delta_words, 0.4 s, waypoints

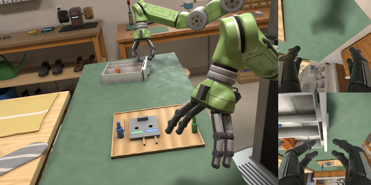R -33 454 1246, -4 89 -46, 99 -1 -12, 44, tips 18 -30 146, 18 29 146, -18 28 146, -18 -28 146. L 80 382 451, -42 87 -27, 54 0 -84, 126, tips 18 74 147, 18 -74 146, -18 -74 146, -18 74 147. Base. Camera 551, -6 46 88, 99 13 0

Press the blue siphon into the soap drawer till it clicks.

R left 16 up 11 near 105 tipaway 1 cw 13 tipleft 1 open 1t500500501i500501500m500502500r500498500 L near 1 tipaway 0m500500500r500500499 B500500500
